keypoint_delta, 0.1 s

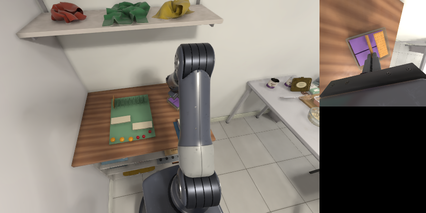R 131 653 642, 26 90 36, 69 -43 58, 3. Base. Head -16 50. Camera 741, 0 77 64, 100 0 0

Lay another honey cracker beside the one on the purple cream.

R504502502496501498503498503 B500500500 E500500
